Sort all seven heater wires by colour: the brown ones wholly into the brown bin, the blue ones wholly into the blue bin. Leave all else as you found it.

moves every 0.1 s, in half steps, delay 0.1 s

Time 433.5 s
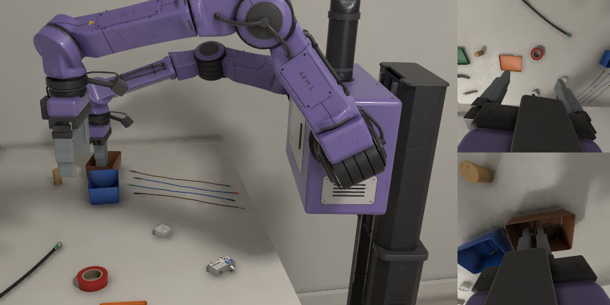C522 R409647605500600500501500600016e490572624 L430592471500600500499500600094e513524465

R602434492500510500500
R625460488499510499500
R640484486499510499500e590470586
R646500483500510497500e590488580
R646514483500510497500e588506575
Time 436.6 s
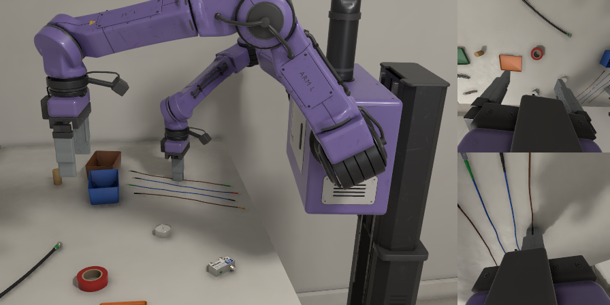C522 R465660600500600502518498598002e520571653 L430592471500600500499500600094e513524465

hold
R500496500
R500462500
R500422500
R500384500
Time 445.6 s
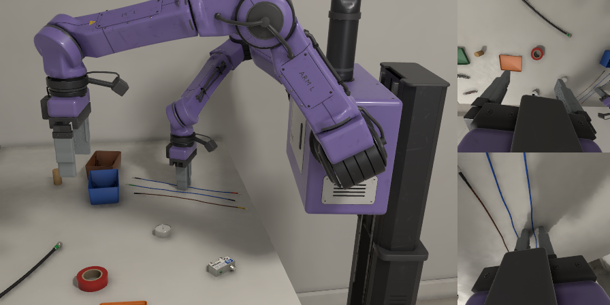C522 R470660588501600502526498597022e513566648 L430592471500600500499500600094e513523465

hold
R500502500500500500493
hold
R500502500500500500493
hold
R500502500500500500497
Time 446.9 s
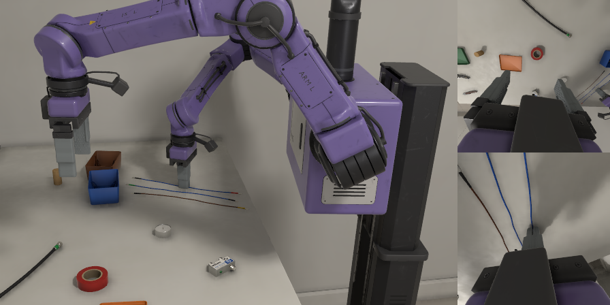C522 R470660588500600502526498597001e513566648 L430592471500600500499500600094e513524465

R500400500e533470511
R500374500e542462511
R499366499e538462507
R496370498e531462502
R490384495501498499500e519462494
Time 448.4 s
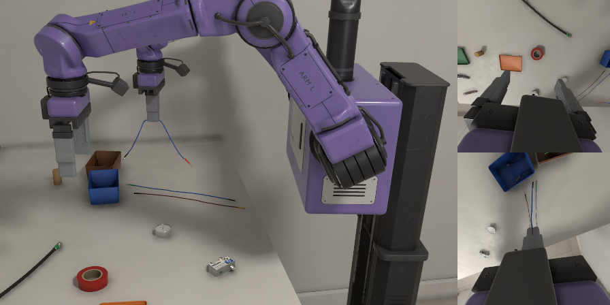C522 R447606578501600501506499600001e507545632 L430592471500600500499500600094e513523465

R396488456499474501500e431512422
R402496459499476501500e434520422
R409500461499478501500e441524427
R421502468500480503500
R434502473500484503500
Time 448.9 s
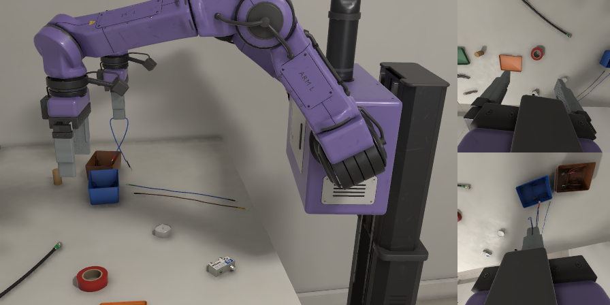C522 R427603569501600500489500599001e494549616 L430592471500600500499500600094e513523465

R450502480500486503500
R463502485499490501500
R475502490
hold
hold
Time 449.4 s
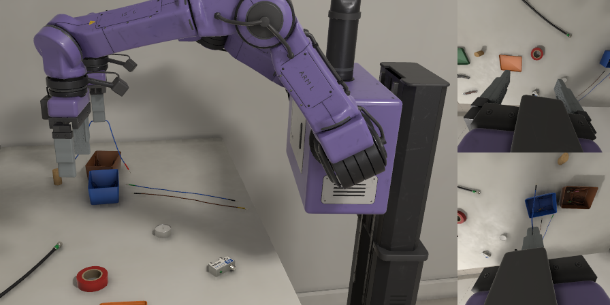C522 R418604565501600500481500598001e490552608 L430592471500600500499500600094e513523465

hold
hold
hold
hold
hold
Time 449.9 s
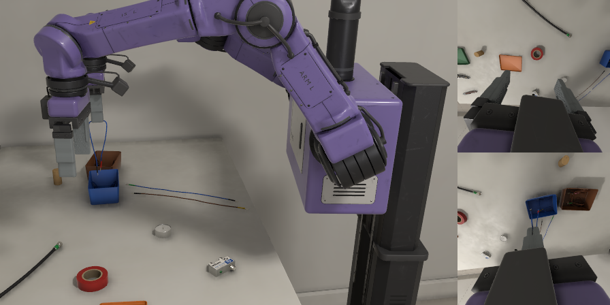C522 R418604565500600500481500598001e490552608 L430592471500600500499500600094e513523465

hold
hold
hold
hold
hold
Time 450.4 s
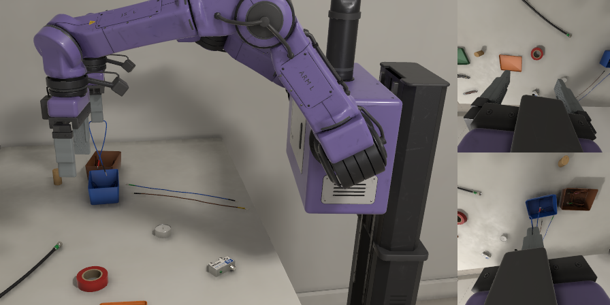C522 R418604565500600500481500598001e490552608 L430592471500600500499500600094e513523465

hold
hold
hold
hold
hold
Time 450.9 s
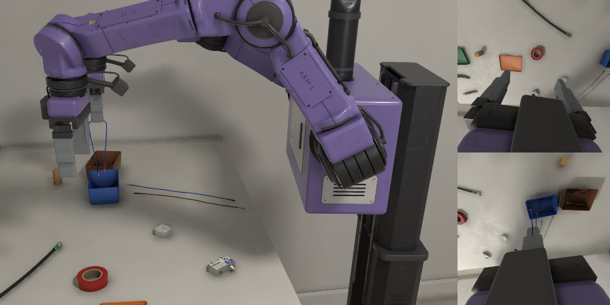C522 R418604565500600500481500598001e490552608 L430592471500600500499500600094e513523465

hold
hold
hold
R498538513
R497578524
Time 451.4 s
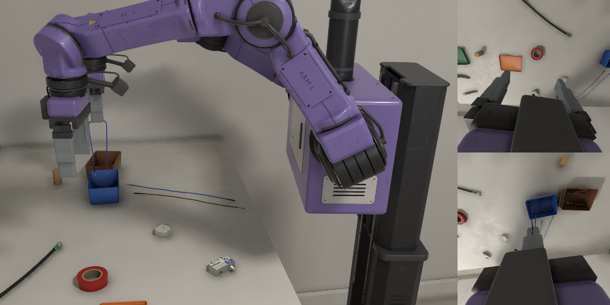C522 R418604565500600500481500598001e490552608 L430592471500600500499500600094e513523465

R493614541e493548538
R490624552e493554541
R488626559e493560541
R489628557e494560535
R493632538e492558521
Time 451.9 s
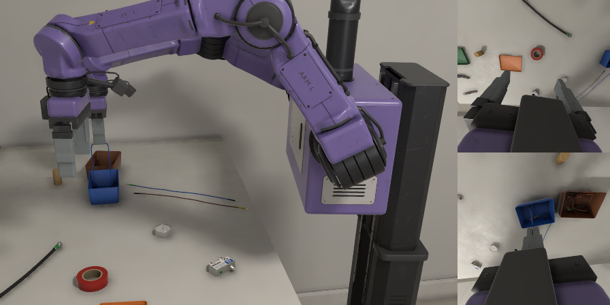C522 R416626574501600500481500598001e488562616 L430592471500600500499500600094e513523465

R499632514e488560508
R504622483
R509604462
R510576457
R508550464
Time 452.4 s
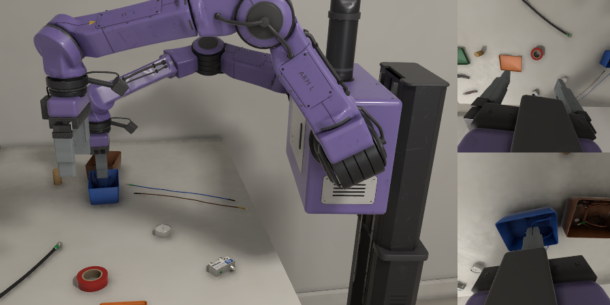C522 R416651574501600500481500598001e485573614 L430592471500600500499500600094e513524465

R506528479
R502512490
hold
hold
hold
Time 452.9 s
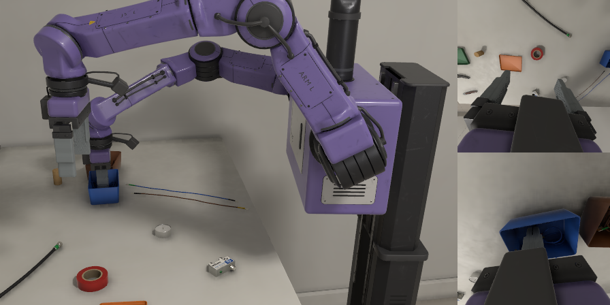C522 R417656571500600500481500598001e484574612 L430592471500600500499500600094e513524465

R501500499501500501514
hold
hold
hold
hold
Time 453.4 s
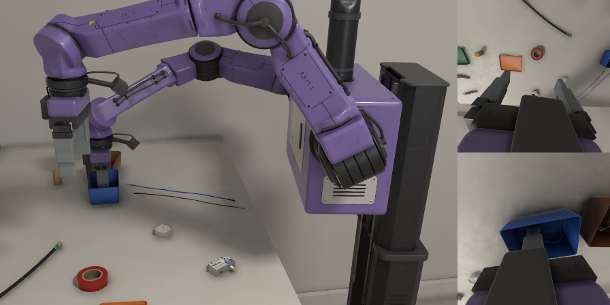C522 R417656570500600500481500598012e484574612 L430592471500600500499500600094e513524465

hold
R500496500
R500466500
R501426501500500500507e509466510
R520400504500504500500e521446527
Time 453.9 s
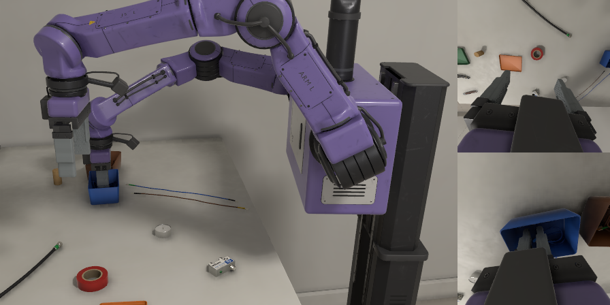C522 R417654570500600500481500598022e485571613 L430592471500600500499500600094e513524465

R544400507500512500500e532440542
R577422512499518499500e546438561
R602448516499522499500e557444573
R622472520500522497500e563454580
R632490519500522497500e568464579
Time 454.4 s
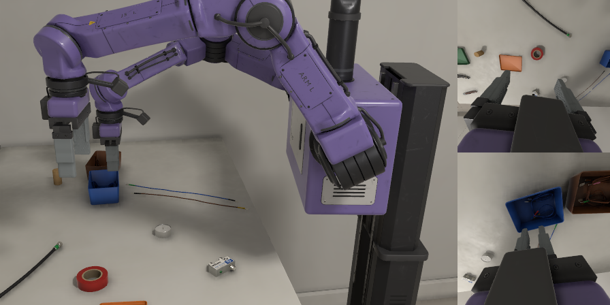C522 R429637573499600500490500600022e494560625 L430592471500600500499500600094e513524465

R636506521500522497500e566478575
R635518519500522497500e567486569
R632532519500524497500e563498565
R626544519500524497500e556506557
R605552516500524497500e543514545
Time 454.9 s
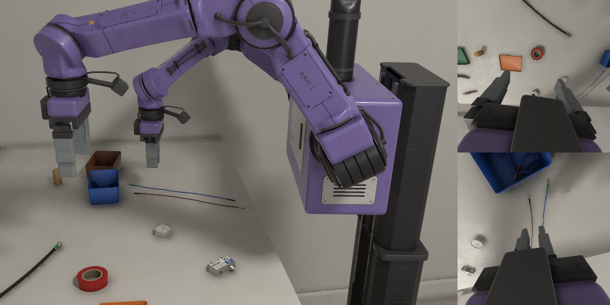C522 R455639577499600500506500600022e507557640 L430592471500600500499500600094e513524465

R580552512499522499500
R546540507500516500500
R523522501
hold
R503502500
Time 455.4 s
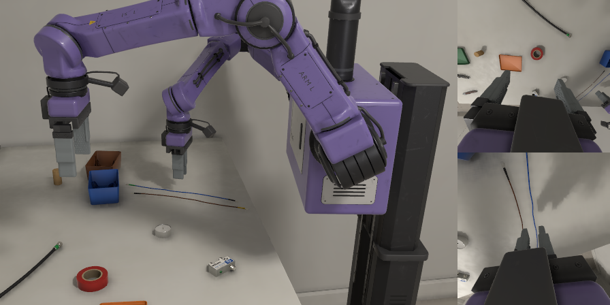C522 R468647579499600500518500598022e511559644 L430592471500600500499500600094e513524465

hold
hold
R500536500
R500568500
R501578501503500497500
R500562503504500499500e474524489
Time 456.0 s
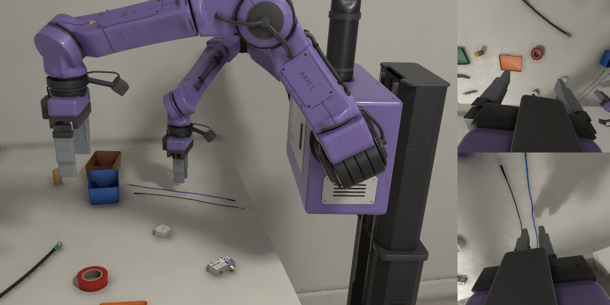C522 R468654579500600500518500598022e508561642 L430592471500600500499500600094e513524465

R501534501e485514492
hold
hold
hold
hold
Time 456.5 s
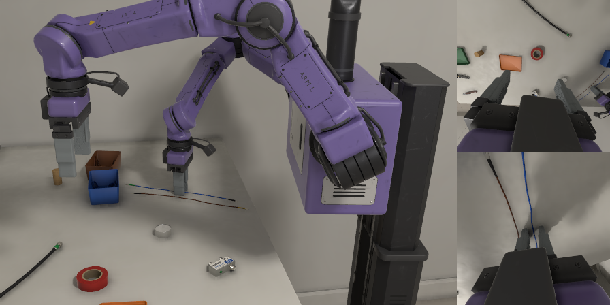C522 R468660580500600502518498598022e506563641 L430592471500600500499500600094e513524465

R500502500500500500493
hold
hold
R500502500500500500494
hold
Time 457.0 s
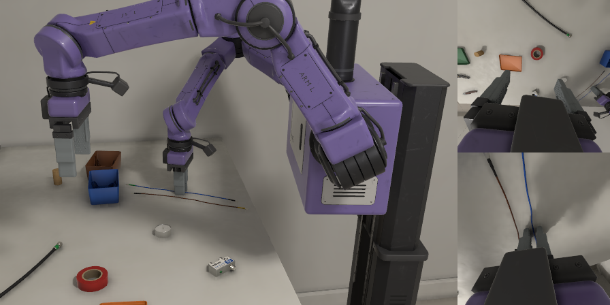C522 R469660580500600502518498598007e506563641 L430592471500600500499500600094e513524465

R500502500500500500497
hold
R500502500500500500497
hold
hold
R500480500
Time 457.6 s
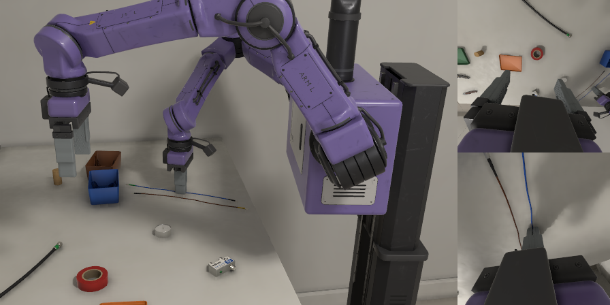C522 R468660579500600502518498598001e506563641 L430592471500600500499500600094e513524465

R500442500
R500402500e535460512
R500374500e543456515
R500366500e543458513
R496368498501498499500e537458505
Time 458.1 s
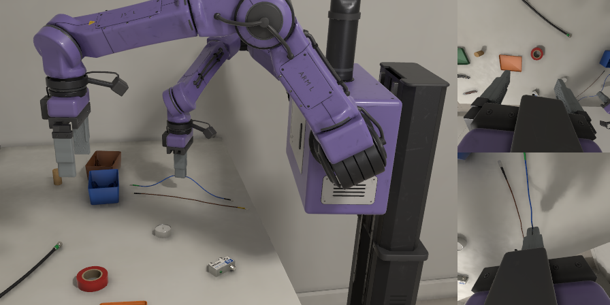C522 R468642580499600502518499598001e512556644 L430592471500600500499500600094e513523465

R489384496
R478402493500494497500
R464414489499492499500
R450418486499488499500
R433416482500486500500e474470462
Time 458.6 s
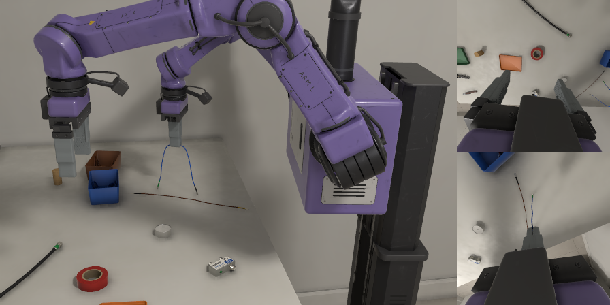C522 R463621578500600501514499599001e515549641 L430592471500600500499500600094e513524465

R419418478500482500500e463474452
R405426474500480500500e452482443
R394438471499476501500
R387452469499474501500
R384464469499474501500
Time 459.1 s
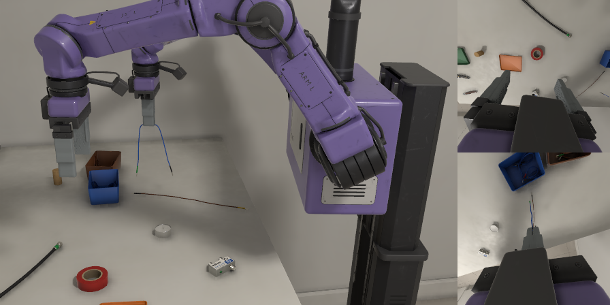C522 R444607573501600501500499600001e506545629 L430592471500600500499500600094e513524465

R388476471499474501500e434516422
R397488474499476501500e438526427
R409496476499480501500e446532436
R425500481499484501500
R441502485500488503500
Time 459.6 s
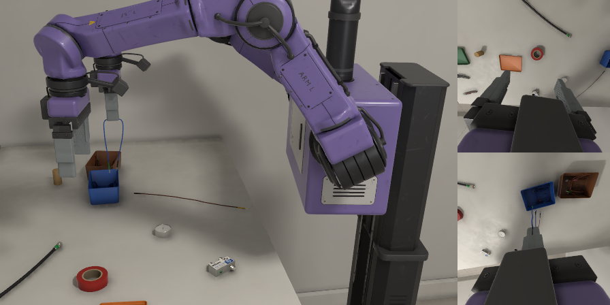C522 R424603567501600500484500599001e493549614 L430592471500600500499500600094e513524465

R457500490500490503500
R471502494
hold
hold
hold
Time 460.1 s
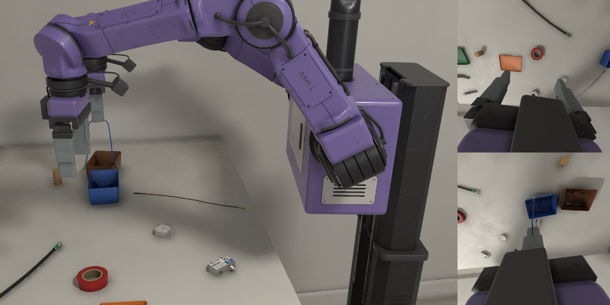C522 R418604566500600500479500598001e490551608 L430592471500600500499500600094e513524465

hold
hold
hold
hold
hold
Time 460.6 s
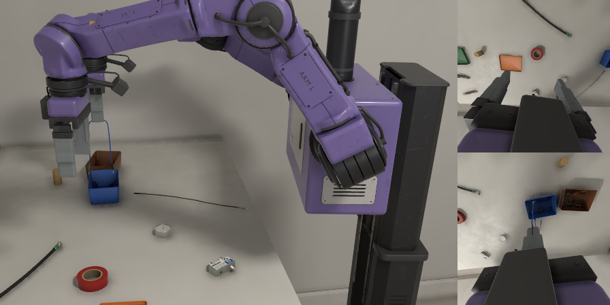C522 R418604566500600500479500598001e490551608 L430592471500600500499500600094e513524465

hold
hold
hold
R498538510
R496578520
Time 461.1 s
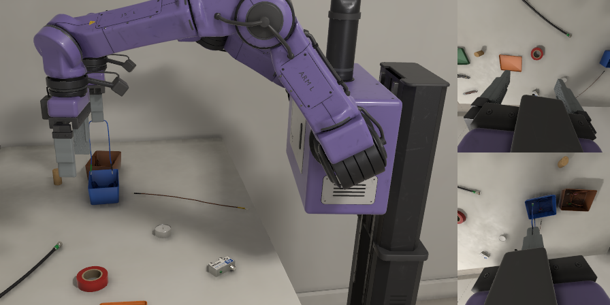C522 R418604566500600500479500598001e490552609 L430592471500600500499500600094e513524465

R493614538e491546535
R491624550e493552541
R489626557e493558541
R489628557e492560534
R495632539e489560521
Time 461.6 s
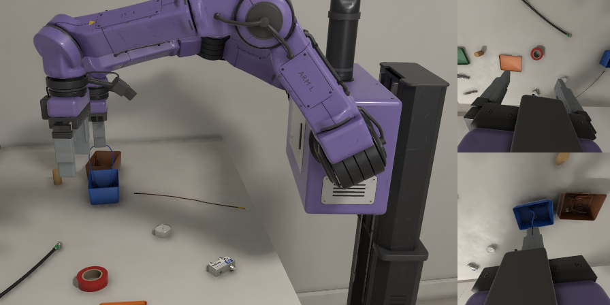C522 R416629575500600500479500598001e488562616 L430592471500600500499500600094e513524465

R499632514e487558506
R504620483e484552491
R508600461
R510572457
R508550464
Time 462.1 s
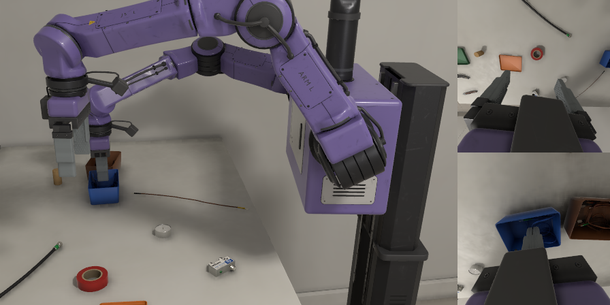C522 R416652573500600500479500598001e485572614 L430592471500600500499500600094e513524465

R506528479
hold
hold
hold
hold
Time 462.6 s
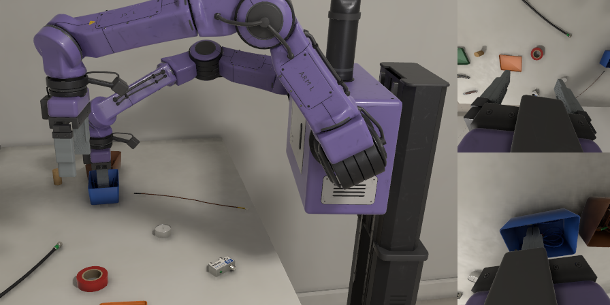C522 R417656571500600500479500598001e484573613 L430592471500600500499500600094e513524465

R500498500500500500514
hold
R500496500
R500468500
R501430499500500500507
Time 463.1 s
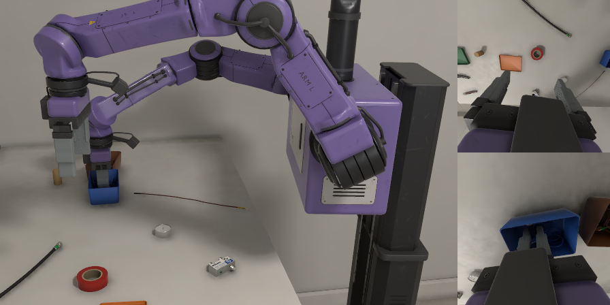C522 R417655571500600500479500598015e485573613 L430592471500600500499500600094e513524465

R523404499500506500500e521444524
R553402496500516500500e533434540
R590422495500524500500e546432558
R618448497500528500500e556436566
R638472496500530497500e560446567
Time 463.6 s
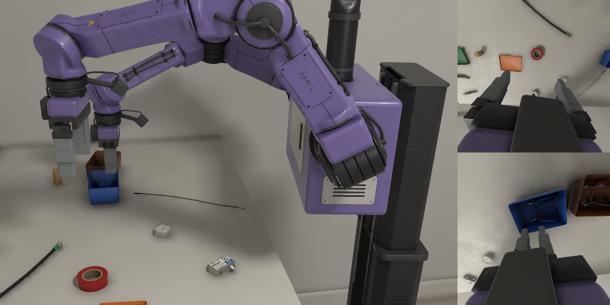C522 R428638570499600500490500599022e491560621 L430592471500600500499500600094e513524465

R645492495500530497500e560458565
R649506493500530497500e558466556
R649518493500530497500e552472547
R646532493500530497500e547482544
R641542493500528497500
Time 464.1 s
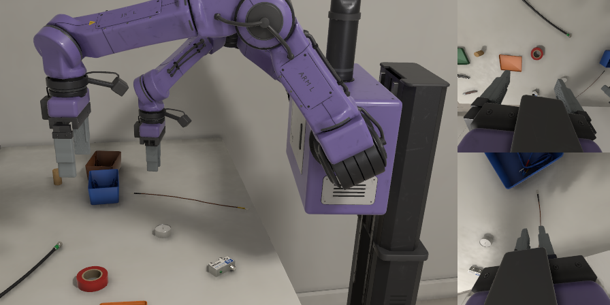C522 R457638569499600500511500599022e503553633 L430592471500600500499500600094e513524465

R618552494499528499500
R590552495499528499500
R552540499499522499500
hold
R510510499
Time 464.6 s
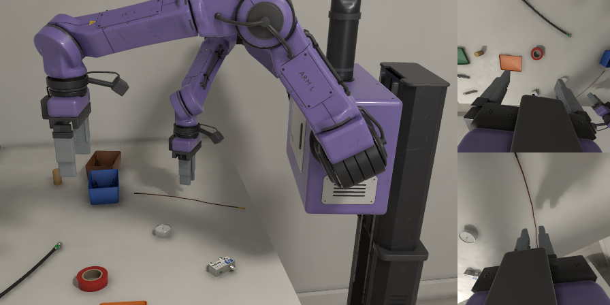C522 R475647569500600500528500596022e506552636 L430592471500600500499500600094e513524465

hold
hold
hold
R500536500e483518493
R501568501501502499500e471532491
R501578501
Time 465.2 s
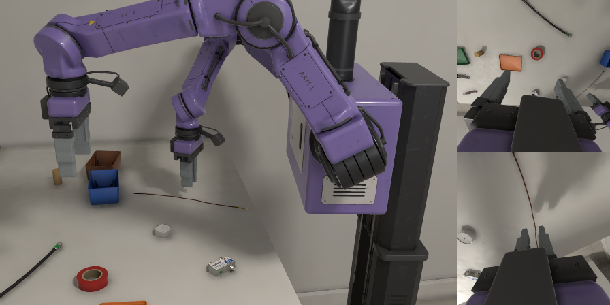C522 R475650569500600500528500596022e504554635 L430592471500600500499500600094e513524465

R501560501504502499500
R501532501
R501514501
hold
hold
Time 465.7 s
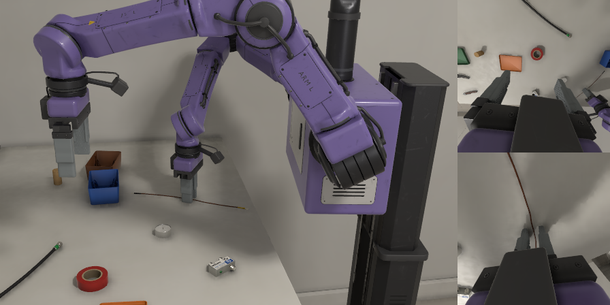C522 R475660569501600502529498596022e500557632 L430592471500600500499500600094e513524465

hold
R501502499500500500493
hold
R500502500500500500494
hold
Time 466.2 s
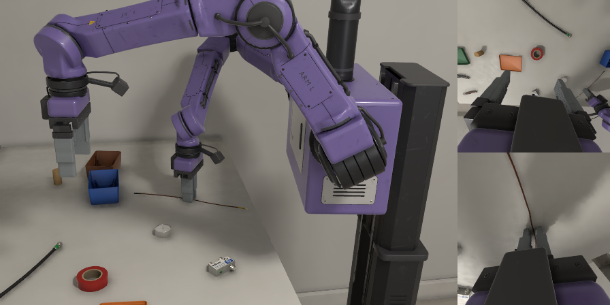C522 R475660569500600502529498596007e500557632 L430592471500600500499500600094e513524465

R500502500500500500497
hold
R500502500500500500497
hold
R500494500
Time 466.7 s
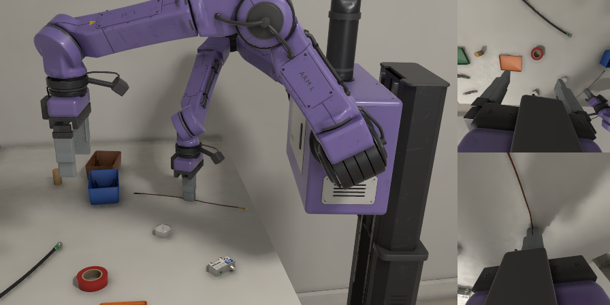C522 R475660569500600502529498596001e500557632 L430592471500600500499500600094e513524465

R500462500
R500420500e533466516
R500384500e548454521
R501366499e555452523
R499366501e554454516
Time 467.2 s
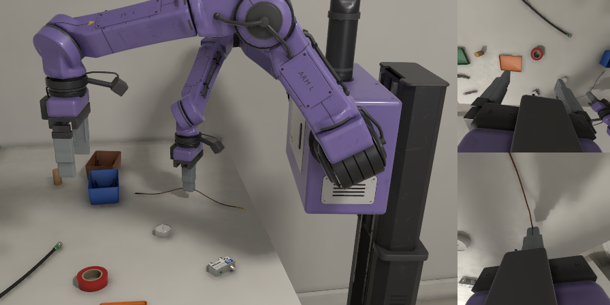C522 R475647569500600502529498596001e507551635 L430592471500600500499500600094e513523465

R494376502e549458513
R484394506500498497500e538468507
R474410513501496499500e528478505
R458416519500494500500
R443416526500494500500
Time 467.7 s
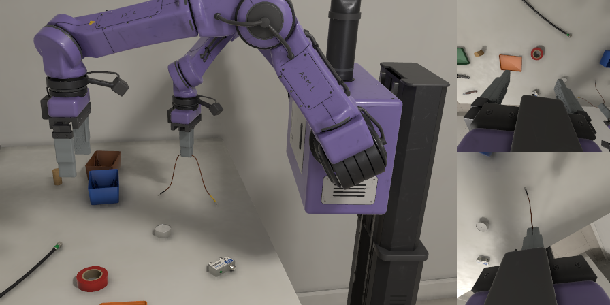C522 R472624570500600502528498596001e515545638 L430592471500600500499500600094e513524465

R429416534500492500500
R418422540500490500500
R407432545500490500500e484500488
R396444549500490500500e473506484
R389458553500488500500e463510479
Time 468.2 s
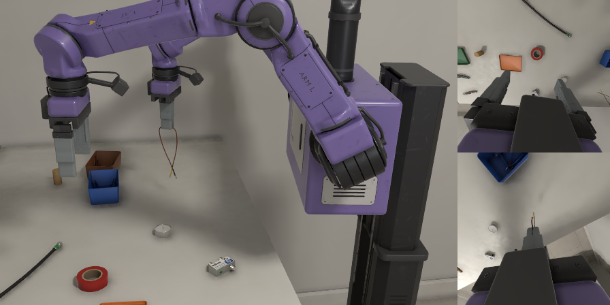C522 R457608578500600501522499598001e514543636 L430592471500600500499500600094e513524465

R388470554500488500500e459512475
R388482554500488500500e454518472
R389492556499488501500
R388498554500488503500
R389502556500488503500
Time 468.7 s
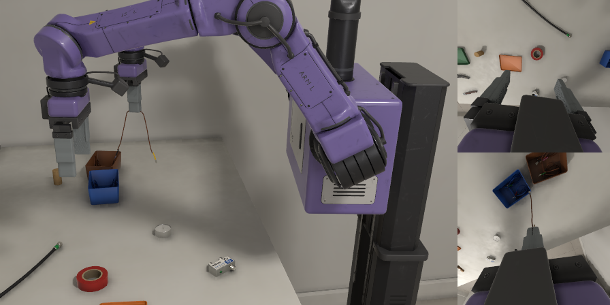C522 R434603588501600500514500599001e504547630 L430592471500600500499500600094e513523465

R396502549501490501500
R407502545501490501500
R423502536500492503500
R436502530500494503500
R452500524500496503500
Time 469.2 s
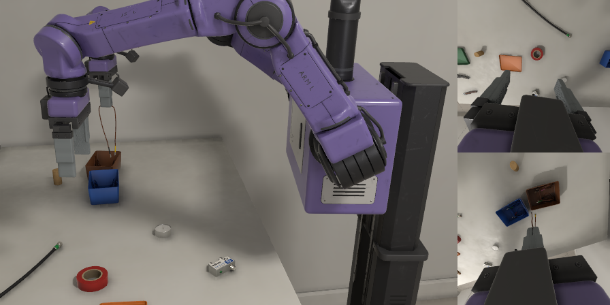C522 R414603598501600500507500600001e494553619 L430592471500600500499500600094e513523465

R464500516501496501500
R480500510
R490502504
hold
hold
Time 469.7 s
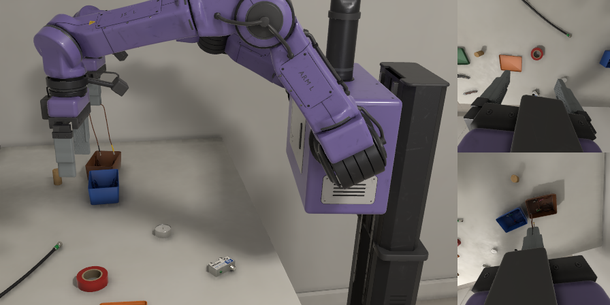C522 R408603600501600500504500600001e490555614 L430592471500600500499500600094e513523465

hold
hold
hold
hold
hold
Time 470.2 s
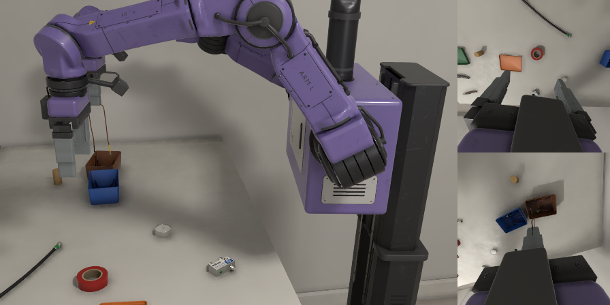C522 R408603600500600500505500600001e490555615 L430592471500600500499500600094e513523465

hold
hold
hold
hold
hold
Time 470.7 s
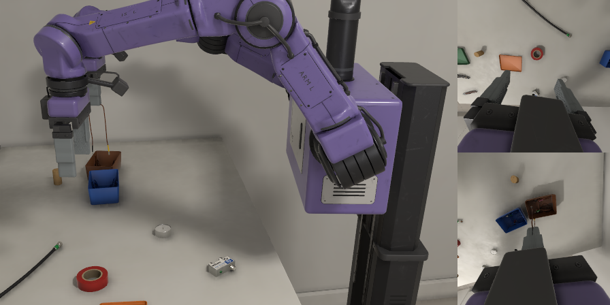C522 R408603600500600500505500600001e490555615 L430592471500600500499500600094e513523465

R501538510e502520520
R501578523
R502614541
R501624552
R502628560
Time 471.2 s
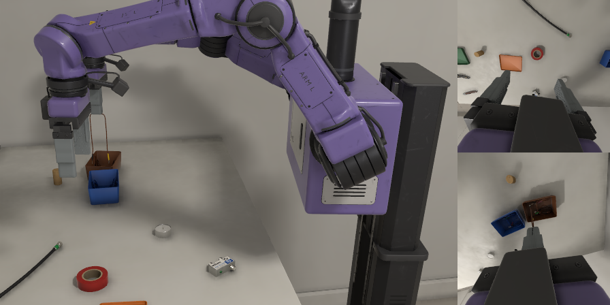C522 R408616604501600500505500600001e490561620 L430592471500600500499500600094e513523465

R504628558
R503630540e497560524
R502630514
R500618482
R498598462
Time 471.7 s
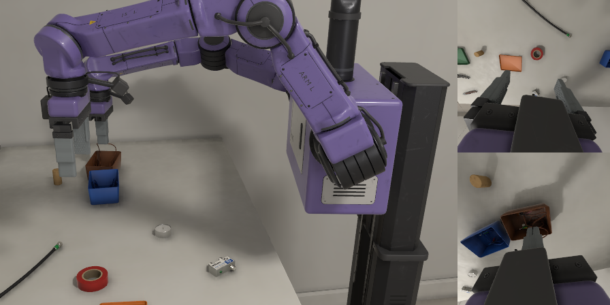C522 R408642613501600500505500600001e489572624 L430592471500600500499500600094e513524465

R498570456
R501546465
R500526479
hold
hold
